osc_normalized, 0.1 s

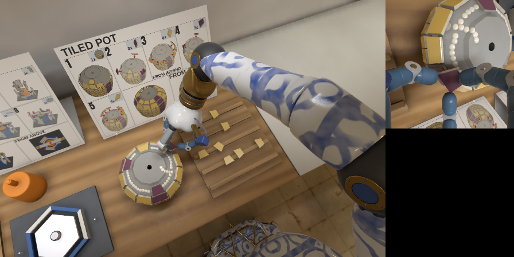R 553 176 137, -22 46 -86, 59 76 26, 28, tips 0 -24 133, 18 10 133, -19 10 133. Base. Camera 357 241 713, 34 -22 -91, -44 -90 5

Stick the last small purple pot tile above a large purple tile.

[0.000, 0.000, 0.000, 0.000, 0.000, 0.000, 0.81, 0.000, 0.000, 0.000, 0.000, 0.000, 0.000, 0.000, 0.000, 0.000, 0.000, 0.000, 0.000]
